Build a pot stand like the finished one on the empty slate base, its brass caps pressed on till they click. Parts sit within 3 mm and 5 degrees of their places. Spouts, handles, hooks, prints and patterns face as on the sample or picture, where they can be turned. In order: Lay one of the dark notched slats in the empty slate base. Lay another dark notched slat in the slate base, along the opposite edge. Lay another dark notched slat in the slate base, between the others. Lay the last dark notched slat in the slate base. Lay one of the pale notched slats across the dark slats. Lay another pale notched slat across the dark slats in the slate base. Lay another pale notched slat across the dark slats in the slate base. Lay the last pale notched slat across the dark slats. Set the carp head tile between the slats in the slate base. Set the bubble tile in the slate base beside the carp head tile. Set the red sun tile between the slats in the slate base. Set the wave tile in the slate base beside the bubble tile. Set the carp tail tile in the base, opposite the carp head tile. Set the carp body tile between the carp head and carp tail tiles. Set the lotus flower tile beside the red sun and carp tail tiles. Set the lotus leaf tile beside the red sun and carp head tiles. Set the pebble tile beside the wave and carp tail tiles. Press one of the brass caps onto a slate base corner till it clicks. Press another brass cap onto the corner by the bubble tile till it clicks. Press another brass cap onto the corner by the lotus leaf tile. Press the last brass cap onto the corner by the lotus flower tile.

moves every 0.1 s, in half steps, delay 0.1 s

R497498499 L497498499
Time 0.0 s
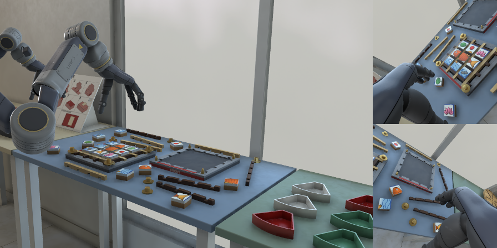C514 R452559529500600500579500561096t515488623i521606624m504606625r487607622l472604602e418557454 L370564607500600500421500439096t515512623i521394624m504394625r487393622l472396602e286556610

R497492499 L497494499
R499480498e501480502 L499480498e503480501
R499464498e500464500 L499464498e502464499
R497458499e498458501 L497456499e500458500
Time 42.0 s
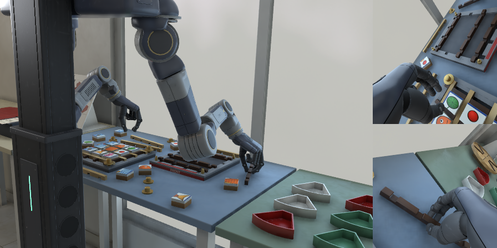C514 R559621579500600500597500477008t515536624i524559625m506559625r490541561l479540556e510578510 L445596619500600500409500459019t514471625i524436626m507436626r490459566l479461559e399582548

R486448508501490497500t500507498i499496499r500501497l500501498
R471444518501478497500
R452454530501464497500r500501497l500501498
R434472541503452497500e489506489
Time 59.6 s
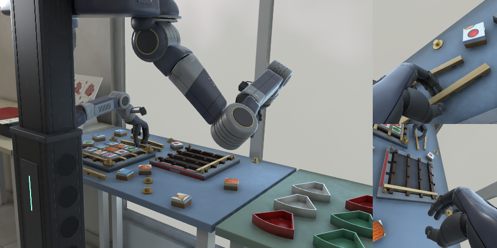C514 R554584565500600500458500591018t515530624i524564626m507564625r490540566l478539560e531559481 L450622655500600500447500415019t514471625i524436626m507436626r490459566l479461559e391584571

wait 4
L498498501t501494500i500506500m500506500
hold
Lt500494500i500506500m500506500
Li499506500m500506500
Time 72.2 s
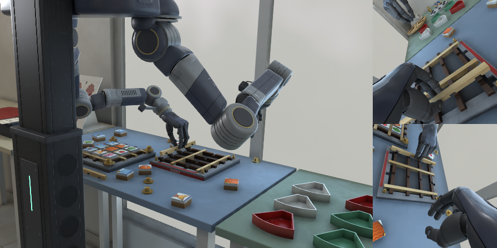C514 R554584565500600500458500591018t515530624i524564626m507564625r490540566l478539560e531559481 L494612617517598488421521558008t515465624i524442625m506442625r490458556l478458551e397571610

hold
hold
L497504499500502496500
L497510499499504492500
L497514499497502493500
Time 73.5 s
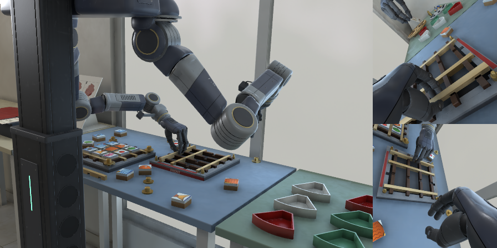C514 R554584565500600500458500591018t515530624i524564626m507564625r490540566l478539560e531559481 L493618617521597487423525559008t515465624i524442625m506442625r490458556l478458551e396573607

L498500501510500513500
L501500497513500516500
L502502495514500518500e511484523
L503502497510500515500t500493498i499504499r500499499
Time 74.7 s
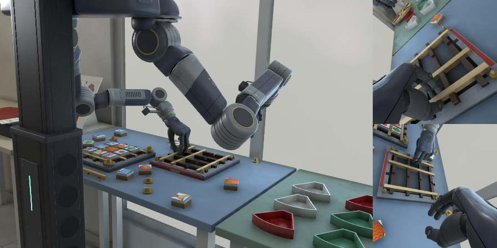C514 R554584565500600500458500591018t515530624i524564626m507564625r490540566l478539560e531559481 L493618617505600499421504561009t515465624i524441626m506441626r490457556l478458551e399569612

L497478499i500497500m500497500
L493464498501502502500m500497500r500500501
L484456491501506504500r500501502l500501501
L461460479501520502500i500499500r500502506l501502505
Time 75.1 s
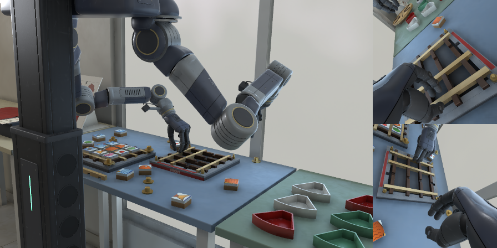C514 R554584565500600500458500591018t515530624i524564626m507564625r490540566l478539560e531559481 L493614617504600499421504562016t515469624i524438625m506438625r490457556l478458551e399568613

L437470465501534502500t500501500r500501504l500502504
L417482453501544504500r500501506l501501506e464502495
L406492447501550504500r500501505e460504492
L403498446500554504500l501501504
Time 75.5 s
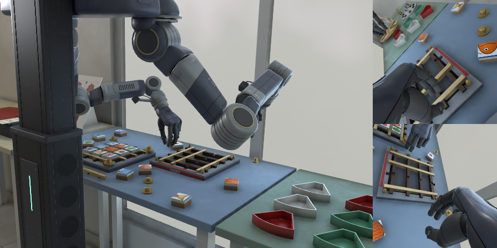C514 R554584565500600500458500591018t515530624i524564626m507564625r490540566l478539560e531559481 L480607610502600500437501578018t515470624i524437625m506437625r490459561l478460556e393569613

L403500446499554503500l500500502
L403500446499554503500r500500501l500500501
L403500446501554502500e454496492
L403500446501554502500e443472518
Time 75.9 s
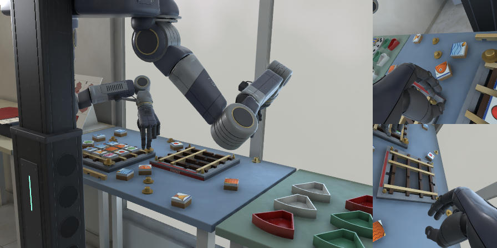C514 R554584565500600500458500591018t515530624i524564626m507564625r490540566l478539560e531559481 L459607599501600500473500596018t515470624i524437625m506437625r490460565l479461560e383571608

L401502446499554503500e438452539
L399502445499554503500e444450537
L401500445499554503500e450450532
L403502444498552501500e459448531
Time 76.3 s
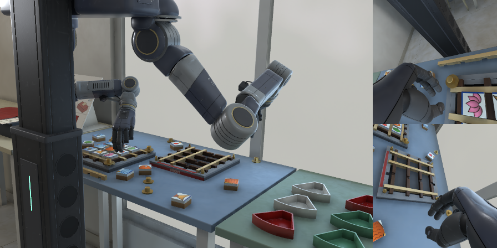C514 R554584565500600500458500591018t515530624i524564626m507564625r490540566l478539560e531559481 L438607587501600501514499599018t515470624i524437625m506437625r490460566l479461560e370563613

L403506446498552501500e464456523
L415512454498546501500
L430518463499538503500
L456524475499524503500
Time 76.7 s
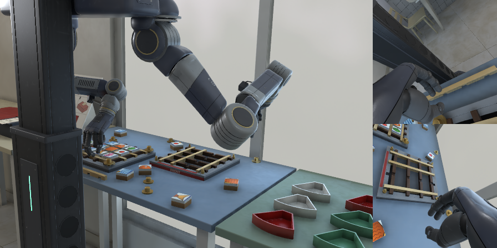C514 R554584565500600500458500591018t515530624i524564626m507564625r490540566l478539560e531559481 L418608576501600501550499587018t515470624i524437625m506437625r490460566l479461560e362554618

L480524488498510501500
L492514497
hold
hold
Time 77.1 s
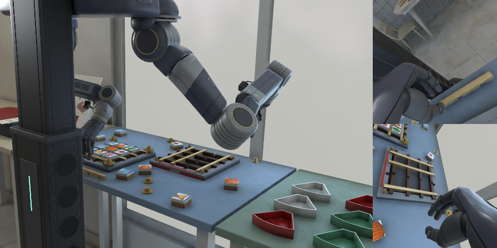C514 R554584565500600500458500591018t515530624i524564626m507564625r490540566l478539560e531559481 L412613573500600500559500581018t515470624i524437625m506437625r490460566l479461560e361552618

hold
L499508498
L499516498
L499522498
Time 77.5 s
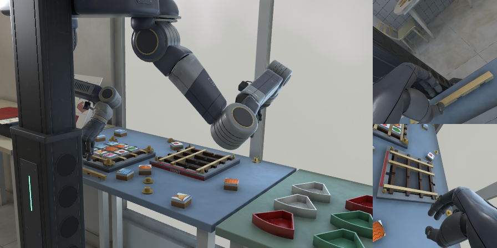C514 R554584565500600500458500591018t515530624i524564626m507564625r490540566l478539560e531559481 L412615573500600500559500581018t515470624i524437625m506437625r490460566l479461560e361553618

L499526498
L497526499
L497524499
L497518499
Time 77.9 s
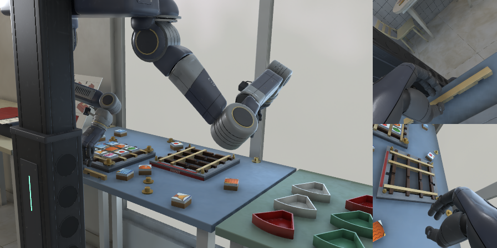C514 R554584565500600500458500591018t515530624i524564626m507564625r490540566l478539560e531559481 L412620573500600500559500581018t515470624i524437625m506437625r490460566l479461560e362553618

L497512499
hold
hold
L499500498
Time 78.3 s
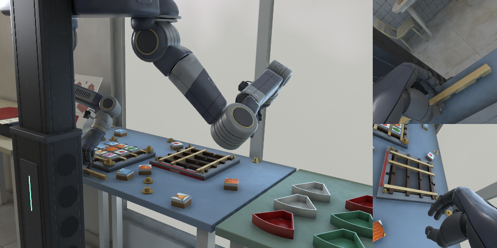C514 R554584565500600500458500591018t515530624i524564626m507564625r490540566l478539560e531559481 L412622573500600500559500581018t515470624i524437625m506437625r490460566l479461560e362554618

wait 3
Lt500496500i500505500m500505500
hold
Lt500496500i500506500m500505500
Lt500496500i500506500m500506500
Lt500501500i500506500m500501500
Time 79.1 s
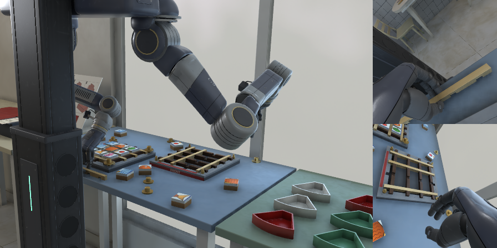C514 R554584565500600500458500591018t515530624i524564626m507564625r490540566l478539560e531559481 L412622573500600500559500581010t515467624i524442626m506442626r490460566l479461560e362554618

Lt501496499i499502499m500502499
Lt501490497i499502498m500503498r500500497l500500498
Lt501489497m500503498l501500497
L500494500t501489497i499504498m500505498r500500497
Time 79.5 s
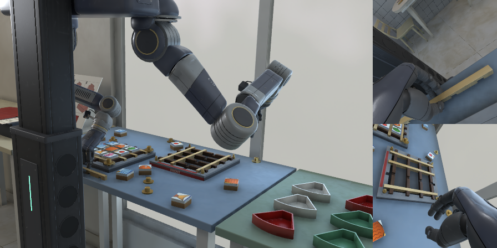C514 R554584565500600500458500591018t515530624i524564626m507564625r490540566l478539560e531559481 L412622573500600500559500581009t515467624i524443626m506443626r490460565l479461559e362554618

L499484498t501491498i499506499r500500497l501499497
L500468500m499505498r500500497
L505452502501498502500r500500497l500500498e498498501
L526444507500488500500i499505498r500500497l500500498e509508496
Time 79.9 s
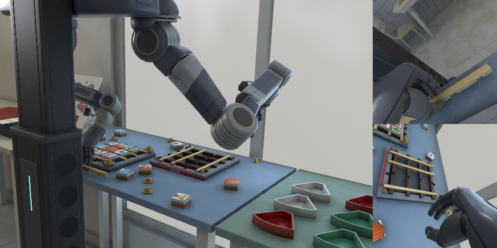C514 R554584565500600500458500591018t515530624i524564626m507564625r490540566l478539560e531559481 L412617573500600500559500581008t515466625i524443626m506443626r490460561l479460555e362553618

L555446513500476500500e522520496
L578460519500466500500r500499498l500499498
L596480525500458500500
L605494527500454500500
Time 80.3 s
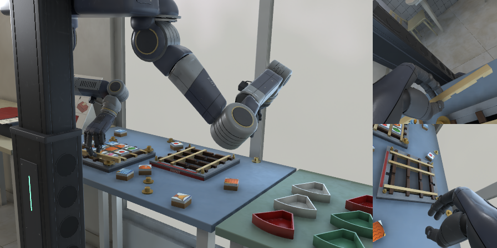C514 R554583565500600500458500591018t515530624i524564626m507564625r490540566l478539560e531559481 L423607576500600500545500589008t515466625i524443626m506443625r491460558l479460553e366557617

L609498526500452500500r499499499l500499499
L609500526502452499500
R497498499 L607502527501452497500
L608502528499452496500t500490497r500499499l500500499
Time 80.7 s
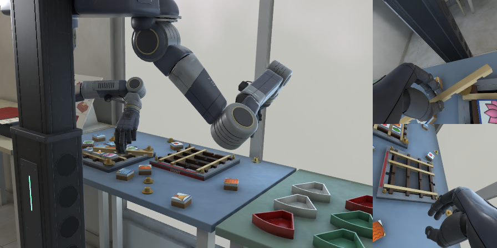C514 R554584565500600500458500591018t515530624i524564626m507564625r490540566l478539560e531559481 L448606582499600499510501599008t515466625i524443626m506443625r490458557l478458552e380564616

L608500528498452494500e552502507
L608500528496452491500e548500507
L607502531494452491500e546502503
L607502531492452490500e548500501
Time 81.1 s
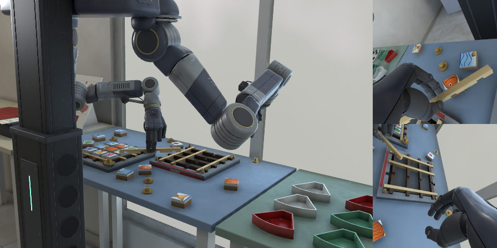C514 R554584565500600500458500591018t515530624i524564626m507564625r490540566l478539560e531559481 L475606589503600496470504595008t514466625i524443626m506443626r490458556l478458551e395565617

L606500529492452490500
L607500531490452491500
L607504531491452493500
L600508529491456495500
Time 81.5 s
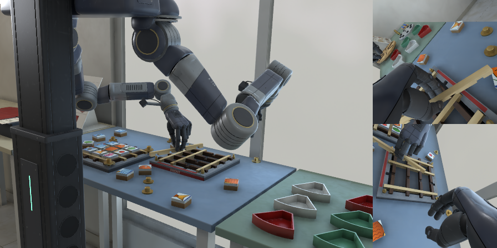C514 R554584565500600500458500591018t515530624i524564626m507564625r490540566l478539560e531559481 L499606595510599490438514577008t514466625i524443626m506443626r490458556l478458551e406565617

L587514524493462494500
L563520518493472494500
L532524511496484495500
L509520505
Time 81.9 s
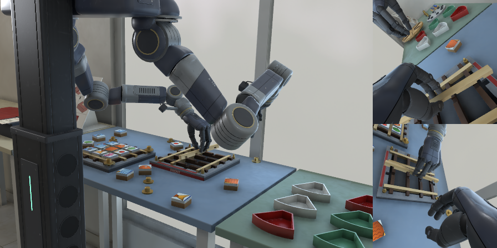C514 R554584565500600500458500591018t515530624i524564626m507564625r490540566l478539560e531559481 L517610599515598487422520559008t514466625i524443626m506443626r490458556l478458551e414564615

hold
L498500501
hold
hold
L498504501502496499500e497498503
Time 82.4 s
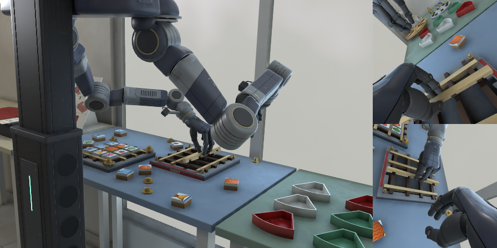C514 R554584565500600500458500591018t515530624i524564626m507564625r490540566l478539560e531559481 L517612600516598487421521558008t514466625i524443626m506443626r490458556l478458551e414565614

L497510503504494499500
L496512501502496499500
L496514500500498500500
L497514499
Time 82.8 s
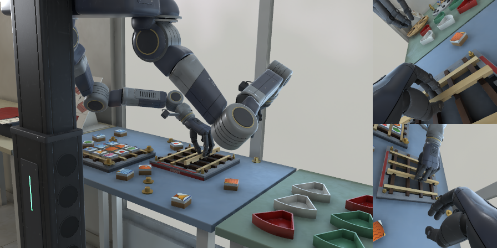C514 R554584565500600500458500591018t515530624i524564626m507564625r490540566l478539560e531559481 L518614600517598489419520556008t514466625i524443626m506443626r490458556l478458551e413565614

L497512499
L498508501
L496506501
L494502502t502490497m500504498r500499500
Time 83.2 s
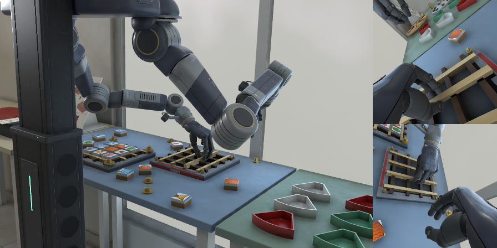C514 R554584565500600500458500591018t515530624i524564626m507564625r490540566l478539560e531559481 L517617600517598489419520556008t514466625i524443626m506443626r490458556l478458551e413566613

L491502504503500501500
L493502503507500506500
L497500499509498512500
L501500497511500517500
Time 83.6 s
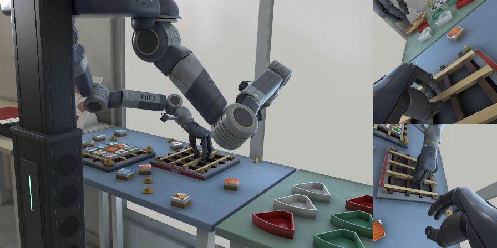C514 R554584565500600500458500591018t515530624i524564626m507564625r490540566l478539560e531559481 L516618601515599491419517556008t515465624i524443626m506442626r490457556l478458551e413566613

L503502497514500518500
L503504497512500515500
L501504497508500510500
L499502498
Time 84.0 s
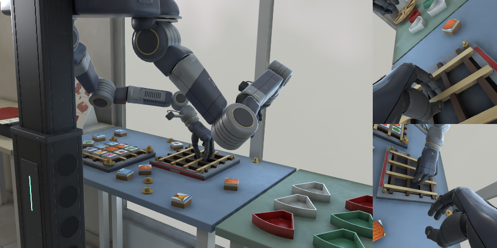C514 R554584565500600500458500591018t515530624i524564626m507564625r490540566l478539560e531559481 L517619600502600501418501557008t515466624i524443626m506443625r490457556l478458551e420561616

L499500498501500502500
hold
hold
Lt501493498i499504499m500503499
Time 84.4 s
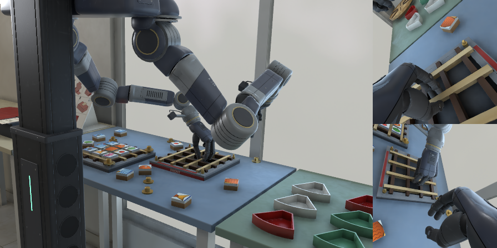C514 R554584565500600500458500591018t515530624i524564626m507564625r490540566l478539560e531559481 L517619600500600502418499557009t515466625i524443626m506442626r490457556l478458551e421560616

L498500501t500497500i500501500m500501500
Lt500501500i500499500m500499500
L498498501t500502500i500498500m500498500
L498490501t500503500i500496500m500496500
L497478499t500504500i500495500m500495500
L492464497t500510500i500487500m500488500r500502503l500501504e495488515
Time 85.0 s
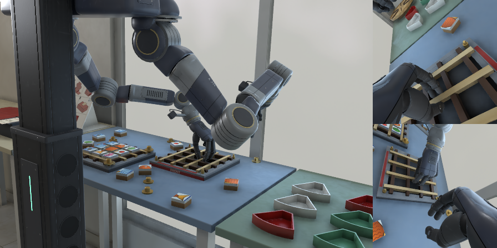C514 R554584565500600500458500591018t515530624i524564626m507564625r490540566l478539560e531559481 L517617601500600502417499556016t515470625i524439626m506438626r490457556l478458551e420560616

L483454494500506500500t500517500i500482500m500483500r500501503l500501503
L458458482500518500500t500513500r500502506l501502506
L434468470500530500500t500507499i499492499r500500504l501501503
L416480460498538501500r500500504l500500503
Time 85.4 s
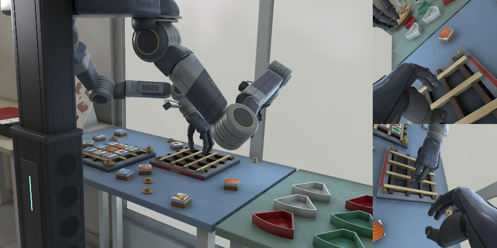C514 R554584565500600500458500591018t515530624i524564626m507564625r490540566l478539560e531559481 L511609598500600502423499564047t515484625i524422626m507423626r490459561l478460556e417559619

L403490455498544501500r500500502l500500502e447514502
L397498452498548501500r500500502e446512500
L397502452498548501500r500500502e449514496
L397502452499548503500l501500501
